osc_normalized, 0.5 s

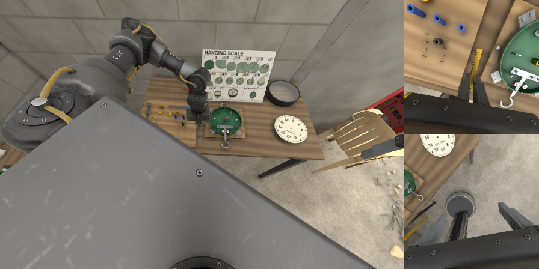R 421 -300 408, 0 0 -100, 0 -100 0, 110. L 412 270 83, 0 0 -100, 61 -79 0, 9. Base. Head 34 63. Camera 101 36 725, 37 26 -89, 56 -83 0

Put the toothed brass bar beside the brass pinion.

[0.000, 0.000, 0.000, 0.000, 0.000, 0.000, -1.00, 0.548, -0.482, 0.007, -0.003, -0.008, -0.112, 1.00, 0.000, 0.000, 0.000, 0.000, 0.000]
